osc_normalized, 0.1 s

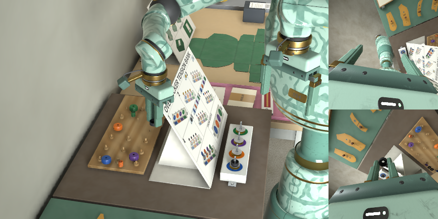R 470 -220 276, 0 -2 -100, -8 -100 2, 24. L 390 134 467, 0 0 -100, 0 -100 0, 110. Base. Camera 1264 729 1080, -56 -64 -53, -75 66 -1

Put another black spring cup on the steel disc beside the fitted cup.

[-0.140, 0.091, -0.051, -0.002, -0.006, -0.040, 0.73, 0.000, 0.000, 0.000, 0.000, 0.000, 0.000, -1.00, 0.000, 0.000, 0.000]
